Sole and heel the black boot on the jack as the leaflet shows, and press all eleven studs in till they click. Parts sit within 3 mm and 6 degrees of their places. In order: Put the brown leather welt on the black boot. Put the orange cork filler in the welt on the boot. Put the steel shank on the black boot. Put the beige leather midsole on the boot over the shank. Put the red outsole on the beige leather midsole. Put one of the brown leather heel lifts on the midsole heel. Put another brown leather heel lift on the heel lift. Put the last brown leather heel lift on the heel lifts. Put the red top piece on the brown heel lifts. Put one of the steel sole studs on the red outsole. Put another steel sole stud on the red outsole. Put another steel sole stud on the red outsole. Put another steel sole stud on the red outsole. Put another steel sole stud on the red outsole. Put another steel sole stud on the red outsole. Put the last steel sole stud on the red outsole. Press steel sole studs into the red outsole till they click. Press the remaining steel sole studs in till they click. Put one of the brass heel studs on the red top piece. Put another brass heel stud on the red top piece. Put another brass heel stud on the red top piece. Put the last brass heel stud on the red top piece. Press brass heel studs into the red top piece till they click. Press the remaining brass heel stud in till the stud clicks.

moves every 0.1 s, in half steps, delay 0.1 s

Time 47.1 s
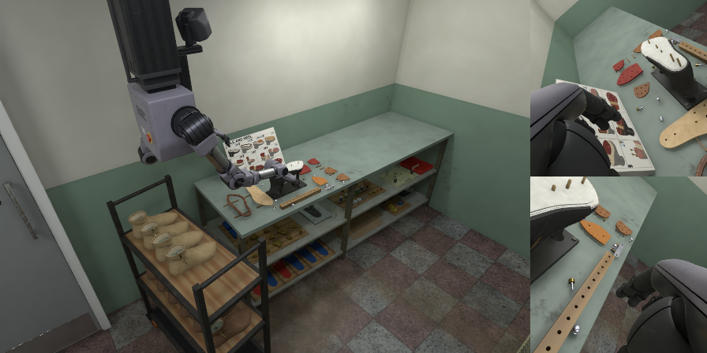C533 R521770633501600499582500557096t515488623i526605624m505606625r484606622l460602603e456697555 L424722678500600500418500443096t515512623i526395624m505394625r484394622l460398603e338701624

hold
R502500499
R506500495500502497500
R515502486498502491500
R522504476498504487500
R532504466498506481500
R540500457496506475500
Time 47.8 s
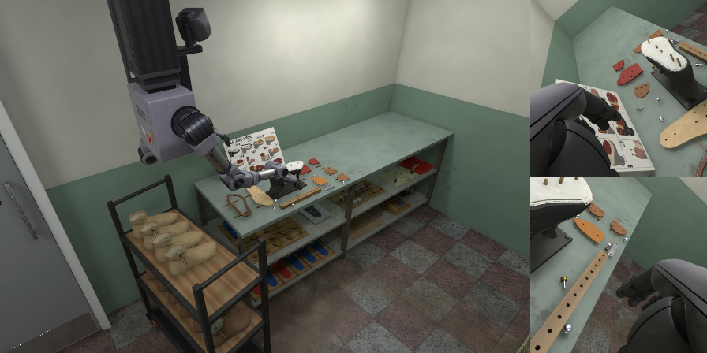C533 R524770631506600498583496555096t515488623i526605624m505606625r484606622l460602603e456697553 L424722678500600500418500443096t515512623i526395624m505394625r484394622l460398603e338701624

R547498449495506471500
R552494443496504465500
R554488436495502461500
R554480429494500456500
R553472427495498454500
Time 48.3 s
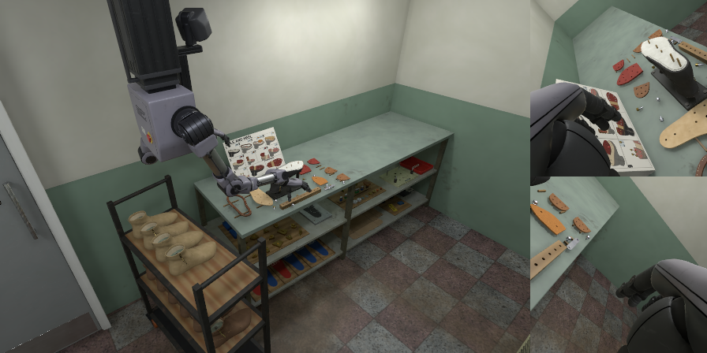C533 R539768615536593494581472552096t515488623i526605624m505606625r484606622l460602603e452702544 L424722678500600500418500443096t515512623i526395624m505394625r484394622l460398603e338701624

R549464425495494451500
R542454430495488451500
R534442436497482450500
R524430449500474450500
R511418469506468455500
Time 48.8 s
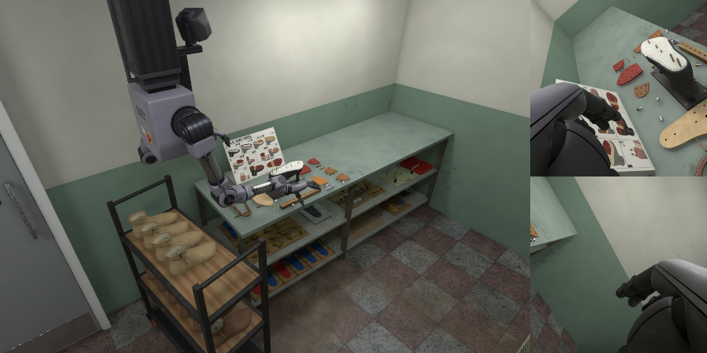C533 R551757599569573497560446559096t515488623i526605624m505606625r484606622l460602603e447706532 L424722678500600500418500443096t515512623i526395624m505394625r484394622l460398603e338701624

R500408490513460465500
R488404507517452477500e489504453
R478412514517448492500e497502460
R468424517512448503500
R462440513507452515500
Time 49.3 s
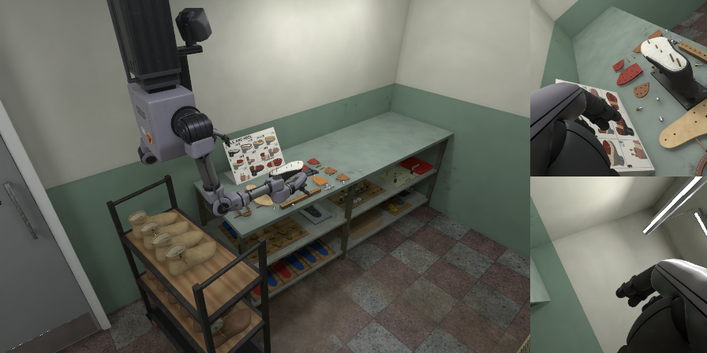C533 R550735598580551532520428566096t515488623i526605624m505606625r484606622l460602603e442707520 L424722678500600500418500443096t515512623i526395624m505394625r484394622l460398603e338701624

R460456500498456524500
R460468487489464531500
R463478475482472536500
R467488463477484540500
R472492451473494541500
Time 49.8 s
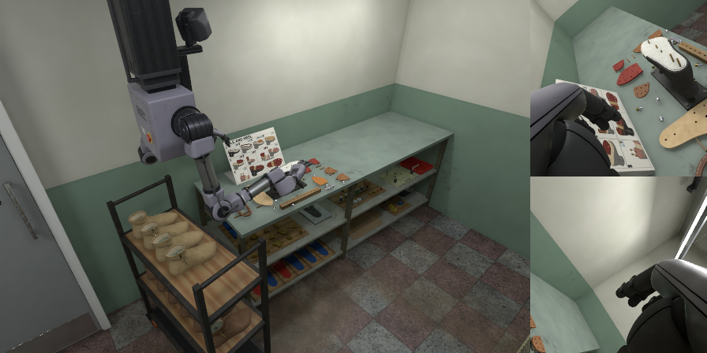C533 R538724597548570552511436576096t515488623i526605624m505606625r484606622l460602603e445707510 L423722678500600500418500443096t515512623i526395624m505394625r484394622l460398603e338701624

R478492441472506539500
R484488437471516537500
R490486430471524535500
R494484429473530531500
R494482429476534528500
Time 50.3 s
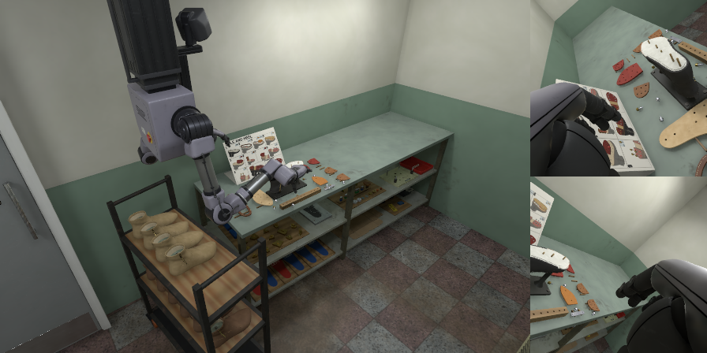C533 R533723582526591531534461586096t515488623i526605624m505606625r484606622l460602603e446706505 L423722678500600500418500443096t515512623i526395624m505394625r484394622l460398603e338701624

R495478431478538524500
R497476437483538518500
R499476443485536514500
R498476448488534511500
R499478458492532509500
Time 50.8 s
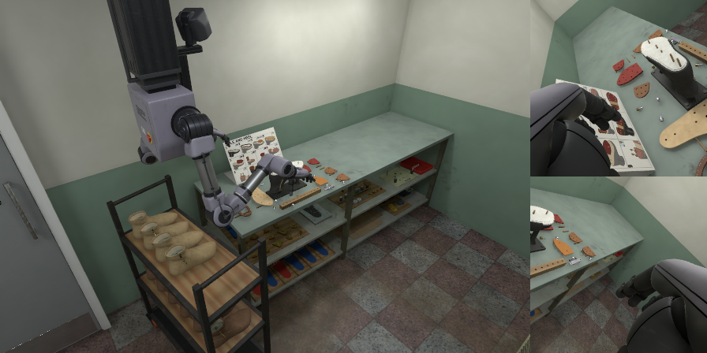C533 R531718563514599508566485574096t515488623i526605624m505606625r484606622l460602603e447704499 L423722678500600500418500443096t515512623i526395624m505394625r484394622l460398603e338701624

R499482466494528505500
R499486473495522504500
R500490480497514502500
R499494488497508502500
R499498496
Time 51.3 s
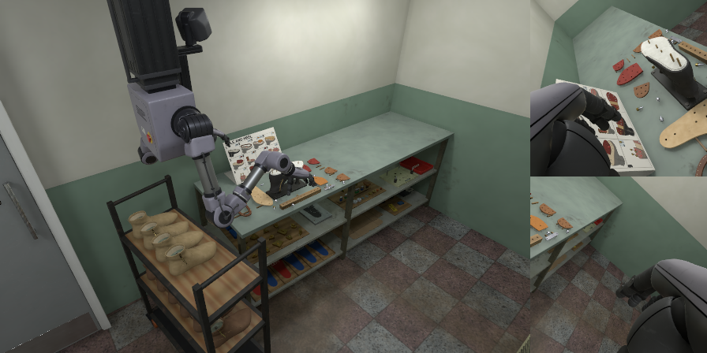C533 R531713554510600501581492558096t515488623i526605624m505606625r484606622l460602603e448704497 L424722678500600500418500443096t515512623i526395624m505394625r484394622l460398603e338701624

hold
hold
hold
hold
Rr500499500
Rr502480501l502492504
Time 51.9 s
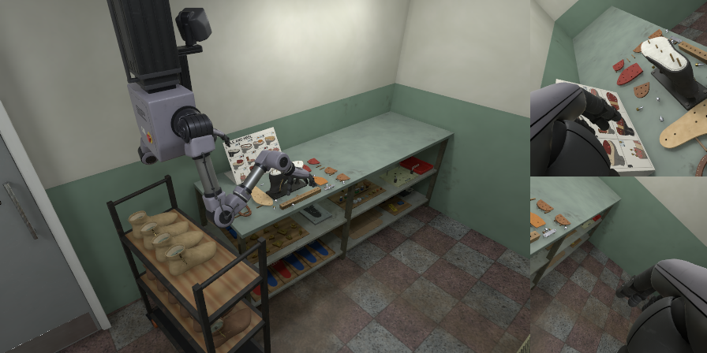C533 R530713554509600500582493557096t515488623i526605624m505606625r484606622l460602603e448704498 L424722678500600500418500443096t515512623i526395624m505394625r484394622l460398603e338701624

Rr504448487l508464505
Rr505437457l512440485
Rr503457447l511446458
Rr500485459l505472454
Rl501494473
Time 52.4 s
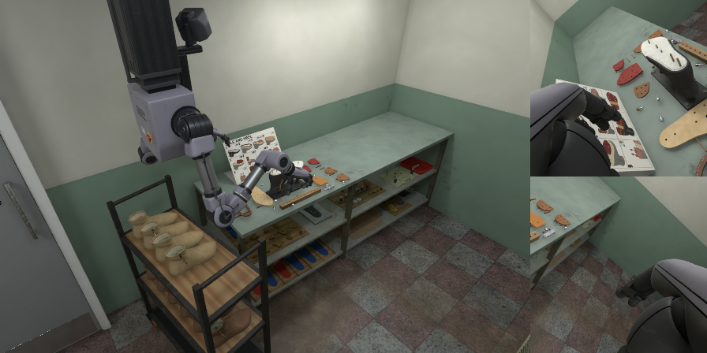C533 R530713554509600500582493557096t515488623i526605624m505606625r489540576l473537579e448704498 L424722678500600500418500443096t515512623i526395624m505394625r484394622l460398603e338701624

Rr500500495l500501490
R500502500500498500500t500501501i500499501m500498500r500500498l500501496 L501498502
R497510502500490500500t500503501 L512484509503500498500
R495520506501478502500t500510503i500495502m500495501r500500498l500500498 L522466519506500495500
R490530510501464502500t500501500i500499500m500499500r500500499l500500499 L536446528511500492500
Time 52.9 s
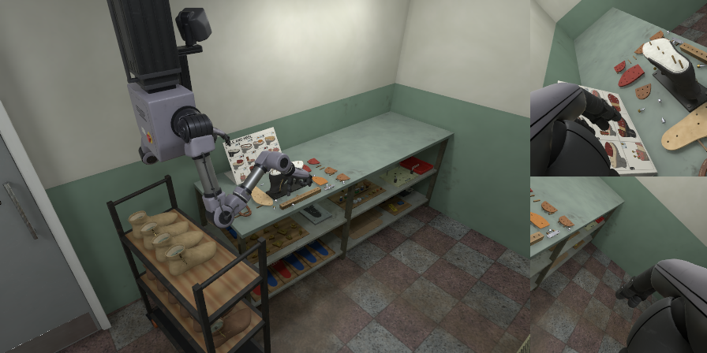C533 R530715554509600500578493562096t515491624i526603625m505604625r489540566l473537560e448703495 L426719680501600502418502443096t515512623i526395624m505394625r484394622l460398603e340702626

R488538514500454503500i500501500r500500501 L544432534514500489500
R485548517501446504500t500496499r500500501 L550416540516500488500
R485554519501440504500 L552404546519500488500
R483554518501436504500 L553398543519498488500
R485552519501436504500 L547396539518498487500
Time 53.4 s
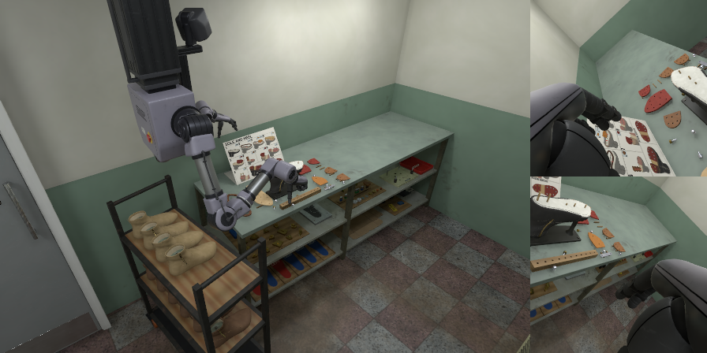C533 R526727559505600503540495591096t515490624i526604625m505604625r489540566l473537559e453699487 L438697690511598516419519444096t515512623i526395624m505394625r484394622l460398603e359704635

R485554517501436504500 L542392536519498485500
R483556521502436506500 L535388533519498485500
R485554519502436506500 L532386526518498487500
R485552519501438504500 L527384525518496487500
R486548518501444504500 L523380523518496484500
